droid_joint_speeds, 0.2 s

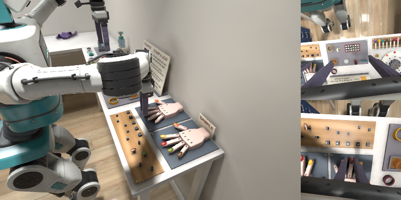R joints 102 37 -111 100 -83 75 -111, 466 -174 52, 0 0 -100, 15 99 0, 24. L joints 126 42 -100 105 -61 97 -118, 403 179 269, 0 0 -100, 0 100 0, 128. Torso joints 325. Base. Camera 214 -725 556, 37 72 -59, 89 -46 0

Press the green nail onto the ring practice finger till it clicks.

[0.27, 0.48, -0.15, 0.38, 0.04, 0.05, -0.27, 0.81, 0.00, 0.00, 0.00, -0.01, 0.00, 0.01, -0.01, 0.00, -0.004, 0.000, 0.000, 0.00]
